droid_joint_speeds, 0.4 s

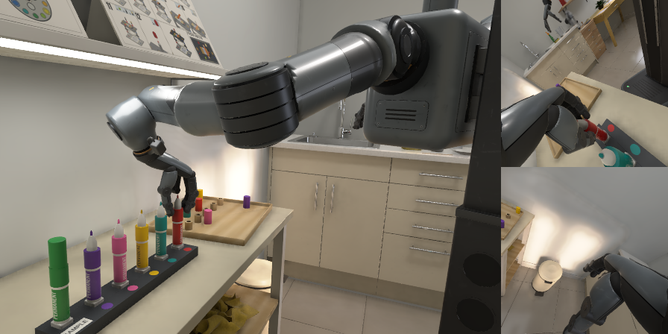R joints 48 146 -79 130 -49 22 159, 380 -423 282, 0 -1 -100, 100 -1 0, 96, tips 17 -13 122, 29 106 123, 6 107 125, -18 107 121. L joints -7 71 1 108 106 -79 -74, 419 382 116, 0 0 -100, -8 100 0, 24, tips 18 -27 124, 25 -67 124, 6 -67 125, -13 -42 57. Torso joints 686. Base. Camera -230 814 358, 69 -70 -18, -71 -71 4

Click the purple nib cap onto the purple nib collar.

[0.00, 0.00, 0.00, 0.00, 0.00, 0.01, 0.00, 0.00, 0.000, 0.000, 0.000, 0.000, 0.000, 0.000, 0.000, 0.000, 0.000, 0.000, 0.000, 0.000, -0.50, 0.04, 0.33, 0.34, -0.23, 0.60, 0.84, 0.67, 0.000, -0.001, 0.000, 0.000, 0.000, 0.000, 0.000, -0.001, 0.000, 0.000, 0.004, 0.022, -0.003, 0.000, 0.000, 0.000]
